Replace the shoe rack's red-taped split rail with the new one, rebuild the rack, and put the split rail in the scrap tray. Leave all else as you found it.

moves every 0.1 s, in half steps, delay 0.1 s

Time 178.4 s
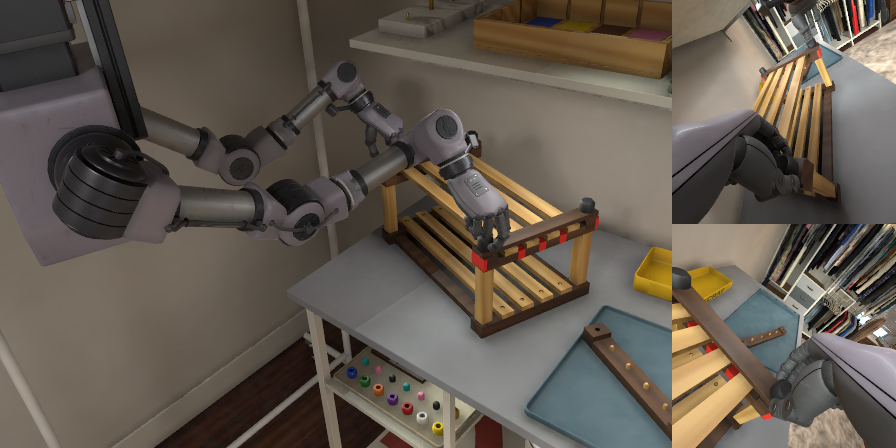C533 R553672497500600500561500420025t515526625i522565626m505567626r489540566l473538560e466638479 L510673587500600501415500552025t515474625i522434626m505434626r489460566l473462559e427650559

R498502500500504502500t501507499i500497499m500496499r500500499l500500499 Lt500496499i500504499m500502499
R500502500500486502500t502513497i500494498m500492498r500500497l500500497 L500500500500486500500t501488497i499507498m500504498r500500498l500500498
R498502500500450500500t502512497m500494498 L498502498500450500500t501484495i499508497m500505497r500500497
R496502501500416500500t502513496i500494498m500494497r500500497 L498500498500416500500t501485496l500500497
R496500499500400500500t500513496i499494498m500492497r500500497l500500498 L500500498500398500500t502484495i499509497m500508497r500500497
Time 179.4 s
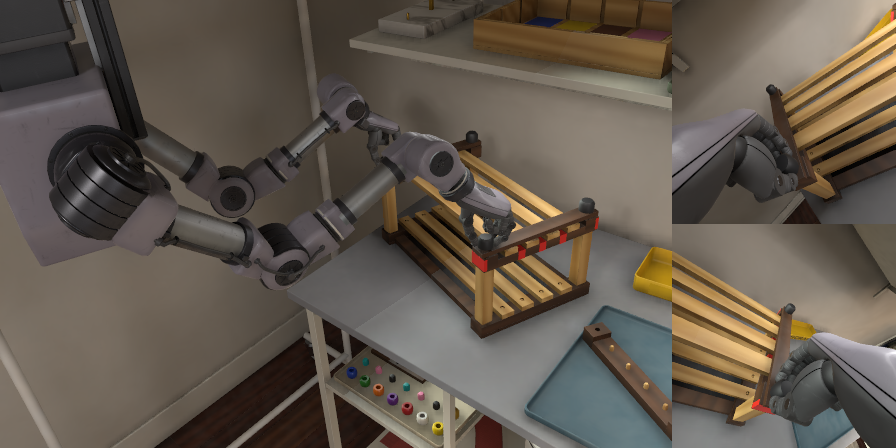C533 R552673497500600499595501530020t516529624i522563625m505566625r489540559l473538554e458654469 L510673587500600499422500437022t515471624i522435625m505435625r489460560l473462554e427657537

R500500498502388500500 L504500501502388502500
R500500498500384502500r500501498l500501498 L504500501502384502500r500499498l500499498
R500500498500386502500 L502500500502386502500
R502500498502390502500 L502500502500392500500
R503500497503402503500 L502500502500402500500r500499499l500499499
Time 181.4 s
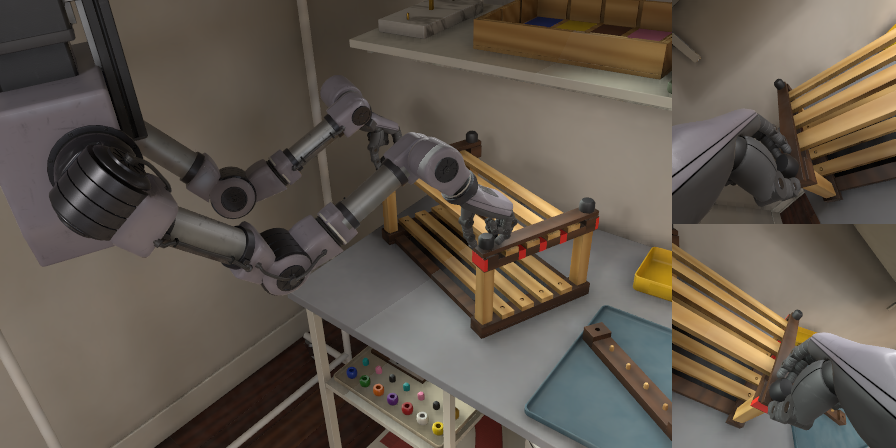C533 R552672497500600501598500521032t515523624i523570625m505571625r489540563l473538557e459654467 L510673587500600500417500445034t515478624i523429626m505429625r489460565l473463559e428656534

R504498503496612499500r500500502 L500498500498614500500
R503498503496612499500t500502500i500499500m500499500 L500498502498612500500t500498500i500503500m500502500
R504498503498602500500t500505500i500496500m500495500 L499498504498602500500t500495500i499506500m500505500
R502500498498584500500i499492500m500492500 L498500502498586502500t500494500i499506500m500505500
R500500498498552500500t500505500i500496500m500501500 L498498500496552501500i499507500m500505500
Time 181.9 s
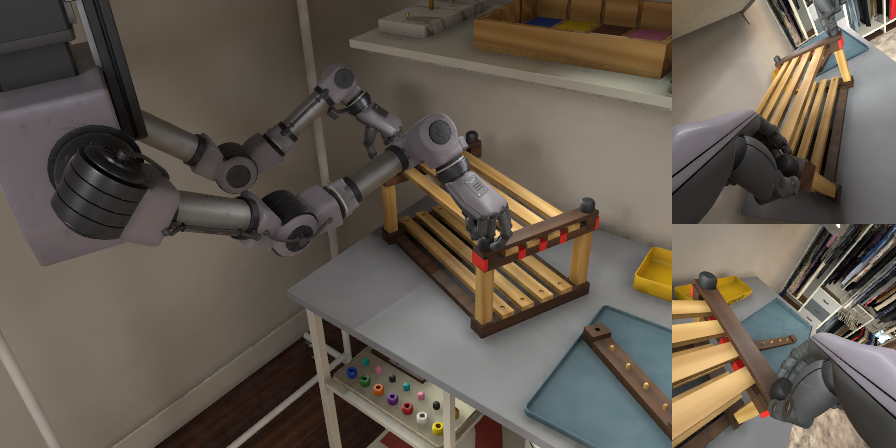C533 R553672497500600501572500430027t515526624i522568625m505569625r489540566l473538560e462643478 L510673587500600501408500539027t515475624i522433626m505432626r489460566l473463559e426653556

Rt500499500i500499500m500502500 Lt500498500i500502500
R498500500t501507498i500499499m500497498r500500499l500500499 L498500500498502500500t500493498i500505498m500503498
Rt502513496i500495498m500491497r500500497l500500497 Lt501486496i499508497m500506497r500500497l500500498
R500500500500494502500t501509498i500496499m500494499 L500500500500494500500t502481494i499511496m500508496
R500500500500464502500t501509498i500495499m500495499r500500497 L500500500500464500500r500500497l500500497
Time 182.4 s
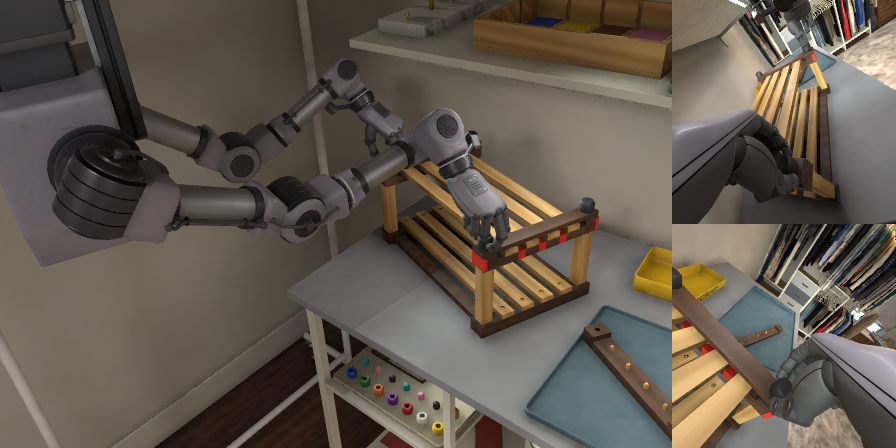C533 R553672497500600500560500420023t515529624i522567625m505567625r489540564l473538558e466637479 L510672587500600500415500553022t515472624i522435626m505434625r489460564l473463558e427649560

R498500500500430500500t501510498i500494499m500495499r500500497l500500498 L500500498500432500500i499511497m500509497r500500497
R496500499500406500500t501512497m500494498l500500498 L500500498500406502500l500500498
R498500500500396500500t501514496i499493498r500500497l500500498 L502500498500394502500r500500497l500500498
R498500498500388500500t501515496i499492498m500493498r500501497l500500498 L502500498500386500500
R496500497500386500500t501517495i499491498m500492497l500501498 L502500498502386500500r500499497l500499498
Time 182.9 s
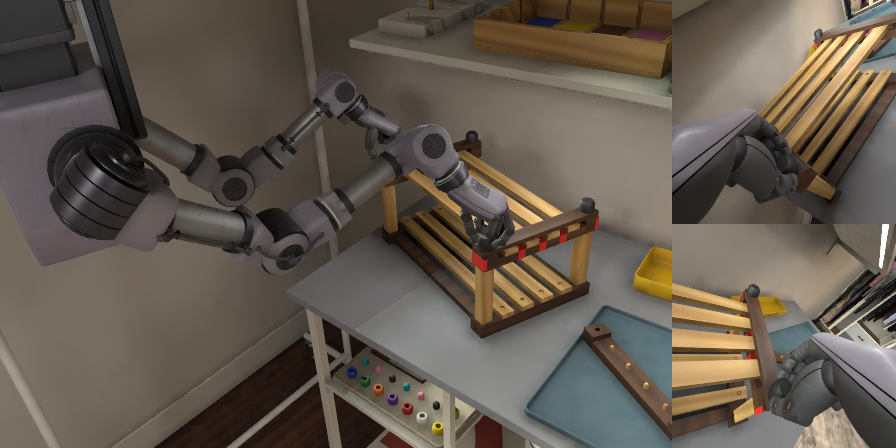C533 R552672497500600500598500481022t516529624i522566625m505566625r489540560l473538555e458649475 L510673587500600499402500482022t515472624i522435625m505435625r489460560l473463555e425656547

R498500498500386500500r500501498l500501498 L502500500502384500500
R498500498500388500500r500501498l500501498 L502500500502388500500
R498500498502386500500 L502500500502386502500m500508497r500499498l500499498
R500500498502386502500 L502500500502388502500
R500500498500386502500r500501499l500501499 L502500500502386502500
